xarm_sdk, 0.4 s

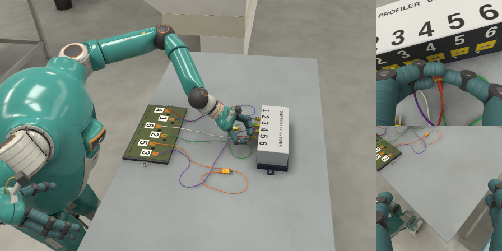R 187 -404 268, 63 43 -64, 54 -84 -3, 126, tips 0 -75 146, 12 74 147, -12 74 147. L 675 73 45, 76 -14 -63, -37 -90 -24, 3, tips 0 13 131, 12 -1 128, -12 -14 132. Base. Camera 508 -937 923, -4 78 -63, 100 1 -5
right.set_servo_cartesian([186.6, -403.6, 267.6, -177.0, -49.9, 30.4])
right.set_gripper_position(850)
right.move_thumb(0.0, -74.9, 145.6)
right.move_index(11.5, 73.6, 146.7)
right.move_middle(-11.5, 73.6, 146.7)
left.set_servo_cartesian([675.5, 72.6, 45.4, -159.0, -47.3, -38.0])
left.set_gripper_position(20)
left.move_thumb(0.0, 12.6, 130.6)
left.move_index(11.5, -0.9, 127.6)
left.move_middle(-11.5, -14.0, 131.8)
base.move(0.0, 0.0, 0.0)

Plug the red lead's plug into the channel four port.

left.set_servo_cartesian([680.0, 71.2, 45.3, -159.0, -47.4, -38.0])
left.set_gripper_position(0)
left.move_thumb(0.0, 5.2, 126.0)
left.move_index(11.5, -1.1, 127.7)
left.move_middle(-11.5, -1.6, 125.3)
base.move(0.0, 0.1, 0.0)
